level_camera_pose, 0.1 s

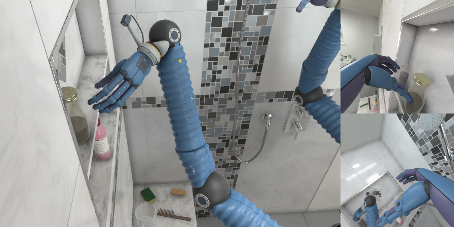R 325 360 908, -86 7 -51, -52 -18 84, 116, tips 15 -27 139, 23 111 142, 6 111 142, -11 112 137. L -187 489 622, -81 55 -20, -10 20 97, 86, tips 15 9 141, 23 -92 142, 6 -92 142, -11 -92 138. Camera 2263, 0 67 74, 100 1 0
R581590477414507449448482584116t500500500i500500500m500500500r500500500 L453622405419555480490520597086t500500500i500500500m500500500r500500500

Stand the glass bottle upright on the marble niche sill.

R582590477414507449448482584116 L450623405419555480490520597081t500497501i500502500m500501500r500502500
